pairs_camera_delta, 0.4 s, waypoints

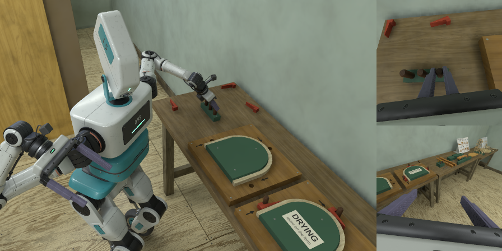R -272 171 986, 81 57 12, -34 63 -69, 128. L 152 -103 1874, 45 48 75, 52 54 -66, 22. Base. Camera 1157, 3 -78 -62

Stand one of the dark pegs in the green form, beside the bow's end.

R: position x=+0 y=+0 z=+0 | L: position x=+0 y=-3 z=-3 rotation rx=-0.1 ry=+0.1 rz=+0.0 grip=-21 | base forward=+0 left=+0 turn_left=+0.0
